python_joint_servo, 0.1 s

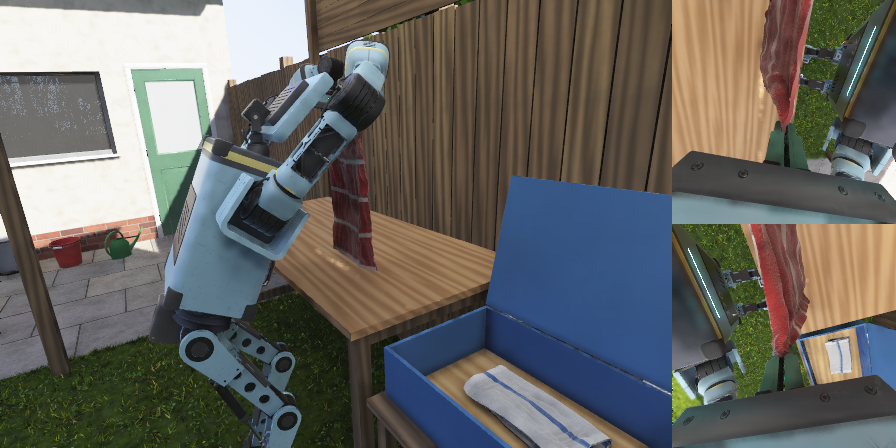R joints 166 26 -96 82 144 -116 -24, 379 -136 718, -18 0 -98, 98 -1 -18, 4. L joints 165 25 -95 81 144 -115 -24, 378 126 716, -19 0 -98, -98 2 19, 3. Torso joints 420. Base. Camera -122 -1164 776, 36 89 -28, 92 -39 -6
right.servo_j([2.890, 0.460, -1.681, 1.431, 2.513, -2.020, -0.414])
right.gripper.move(0.004)
left.servo_j([2.875, 0.431, -1.660, 1.421, 2.514, -2.015, -0.420])
left.gripper.move(0.003)
torso.move(0.420)
base.move(0.000, 0.000, 0.000)

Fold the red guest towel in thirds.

right.servo_j([2.891, 0.461, -1.681, 1.433, 2.512, -2.021, -0.415])
left.servo_j([2.877, 0.431, -1.659, 1.422, 2.509, -2.014, -0.420])
base.move(-0.046, -0.015, 0.024)
